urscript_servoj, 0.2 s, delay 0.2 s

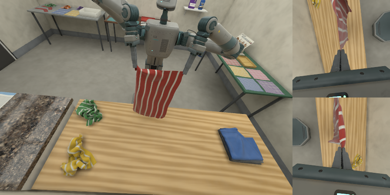R joints 145 36 -127 107 -60 62 155, 604 -178 1349, 32 16 -93, 94 -17 29, 3. L joints 104 36 -69 106 95 -101 -20, 605 141 1348, 31 -14 -94, -95 1 -32, 2. Torso joints 830. Base. Camera 1180 -114 1752, -63 4 -77, -6 99 11
servoj([2.5234, 0.6352, -2.2198, 1.8755, -1.0538, 1.0819, 2.7044]) # right
rq_move(249) # right
servoj([1.8211, 0.6253, -1.2088, 1.8531, 1.6506, -1.7631, -0.3423]) # left
rq_move(252) # left
set_torso([0.830])
set_base([0.000, 0.000, 0.0000])

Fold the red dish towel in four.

servoj([2.5749, 0.6648, -2.2050, 2.0003, -1.0151, 1.1298, 2.7058]) # right
rq_move(244) # right
servoj([1.8766, 0.6682, -1.2492, 1.9859, 1.7835, -1.7400, -0.2171]) # left
rq_move(255) # left
set_base([0.000, 0.000, -0.0001])
